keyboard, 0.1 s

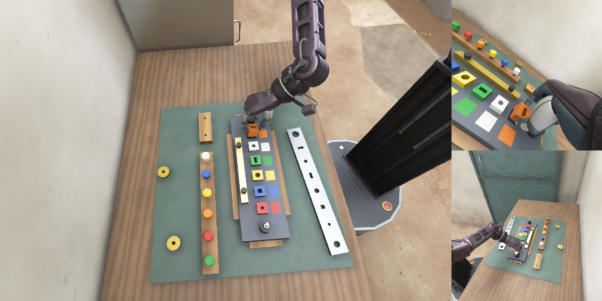R 56 536 347, -12 98 -14, -99 -13 -7, 13, tips 13 22 104, 13 55 105, 6 38 52, -8 35 48, -18 35 43. Base. Camera 599, -3 89 46, 100 3 0

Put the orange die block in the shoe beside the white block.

> f1 s1 k1 x13
